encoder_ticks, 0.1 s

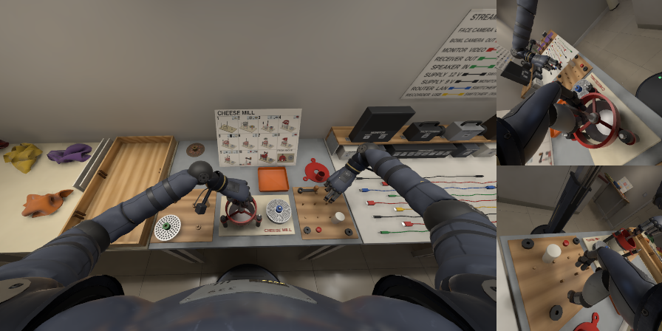R joints 42 45 -54 56 94 -93 -129, 454 -371 945, 1 1 -100, -64 77 0, 52, tips 15 13 124, 24 80 125, 6 81 126, -10 40 66, -21 39 59. L joints 29 33 -56 107 68 -64 -46, 388 28 1007, 5 -6 -100, 11 99 -5, 6, tips 15 -35 124, 23 -55 125, 6 -57 126, -10 -43 56, -22 -42 51. Torso joints 924. Base. Head 0 54. Camera 123 -1 1625, 58 0 -81, 0 -100 0
2523,2565,1429,2689,3119,985,575,52,15,13,124,24,80,125,6,81,126,-10,40,66,-21,39,59,2381,2425,1411,3267,2817,1321,1521,6,15,-35,124,23,-55,125,6,-57,126,-10,-43,56,-22,-42,51,924,0,0,2048,2048,2666

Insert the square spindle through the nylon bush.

2523,2565,1429,2688,3119,985,575,53,15,13,124,24,81,125,7,81,126,-10,40,66,-21,40,59,2381,2424,1410,3266,2817,1321,1522,14,15,-30,124,23,-61,125,6,-63,126,-10,-42,57,-22,-41,53,924,0,0,2048,2048,2666
